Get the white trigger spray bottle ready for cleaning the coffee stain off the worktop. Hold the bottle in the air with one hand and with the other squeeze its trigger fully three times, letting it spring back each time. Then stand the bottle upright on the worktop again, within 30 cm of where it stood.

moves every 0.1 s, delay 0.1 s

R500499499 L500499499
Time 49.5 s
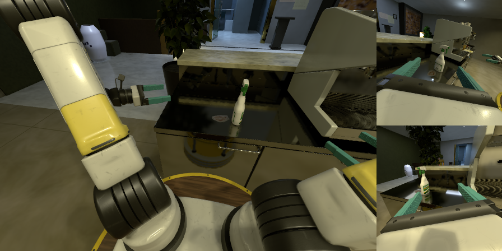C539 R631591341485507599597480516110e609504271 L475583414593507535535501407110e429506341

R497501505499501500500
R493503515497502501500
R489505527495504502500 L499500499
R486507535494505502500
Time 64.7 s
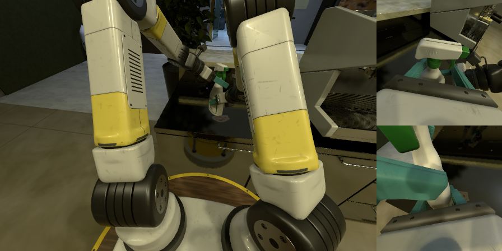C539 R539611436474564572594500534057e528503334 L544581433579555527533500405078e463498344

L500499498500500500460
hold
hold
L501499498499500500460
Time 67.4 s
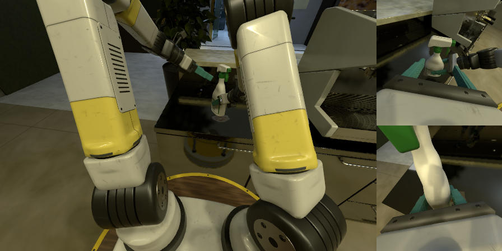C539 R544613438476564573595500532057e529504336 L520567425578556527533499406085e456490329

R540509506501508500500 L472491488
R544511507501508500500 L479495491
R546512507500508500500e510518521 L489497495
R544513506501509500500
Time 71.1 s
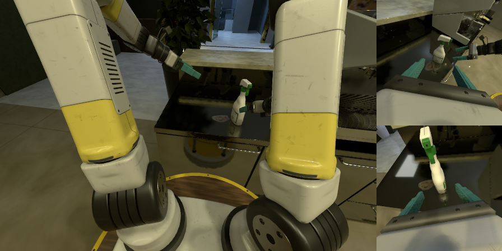C539 R580609413492564576599500511096e543495326 L508563421579556527533499406085e453488323

hold
hold
hold
hold
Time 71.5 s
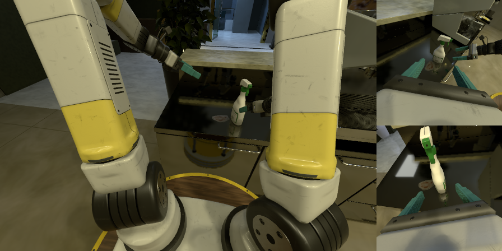C539 R580609413492564576599500511096e543495326 L508563421579556527533499406085e453488323

done
